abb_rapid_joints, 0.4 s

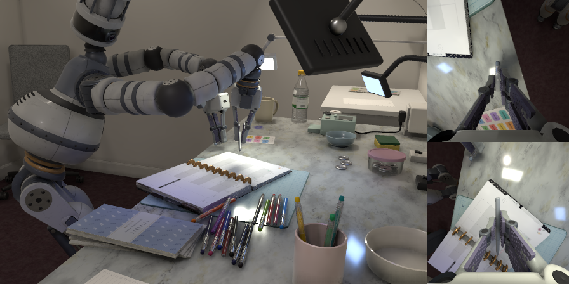R joints 128 70 96 93 -75 -104 144, 416 -367 96, -3 17 -98, 88 -46 -11, 8. L joints 132 -18 79 57 -72 -72 97, 442 -187 37, 9 -20 -98, -41 89 -22, 10. Torso joints 343. Camera -156 -1405 432, 41 87 -29, 91 -42 0
T_ROB_R: MoveAbsJ [128.2,70.0,96.3,92.8,-75.2,-103.9,144.0], vmax, fine, tool0;
T_ROB_R: g_MoveTo 7.9;
T_ROB_L: MoveAbsJ [131.5,-17.5,78.6,57.4,-71.5,-72.2,97.5], vmax, fine, tool0;
T_ROB_L: g_MoveTo 9.9;
Set_torso [343.4];

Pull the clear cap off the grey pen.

T_ROB_R: MoveAbsJ [124.6,75.7,93.1,105.1,-85.2,-99.3,139.8], vmax, fine, tool0;
T_ROB_R: g_MoveTo 0.3;
T_ROB_L: MoveAbsJ [129.7,-17.5,77.2,56.9,-72.2,-71.2,97.1], vmax, fine, tool0;
T_ROB_L: g_MoveTo 20.1;
